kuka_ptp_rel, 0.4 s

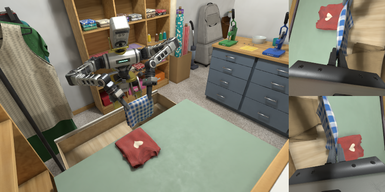R joints 96 35 -84 77 -82 67 -70, 600 -108 930, 36 44 -83, 83 26 50, 5. L joints 119 30 -115 100 -95 46 -4, 551 49 929, 55 -31 -77, -83 -26 -49, 7. Torso joints 267. Base. Camera 1349 -228 1523, -78 24 -57, 34 94 -7

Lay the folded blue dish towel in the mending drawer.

R: PTP_REL {A1 -1.68, A2 3.52, A3 1.37, A4 -9.54, A5 4.19, A6 3.88, A7 -13.71}
R: GRIP(2.0)
L: PTP_REL {A1 -4.42, A2 -14.30, A3 1.97, A4 -13.62, A5 2.90, A6 0.14, A7 1.02}
L: GRIP(7.5)
